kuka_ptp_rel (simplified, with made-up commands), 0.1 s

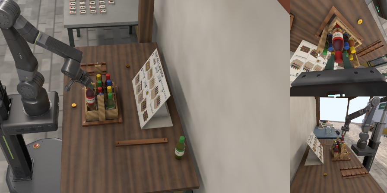R joints 14 4 115 32 51 -78, 370 -36 255, 33 35 -88, -72 69 0, 25. Torso joints 484. Base. Camera 438 -1366 1500, 13 69 -71, 99 -14 4

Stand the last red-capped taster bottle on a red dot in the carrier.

PTP_REL {A1 0.03, A2 0.77, A3 0.47, A4 0.58, A5 -1.03, A6 -0.92}
GRIP(0.3)
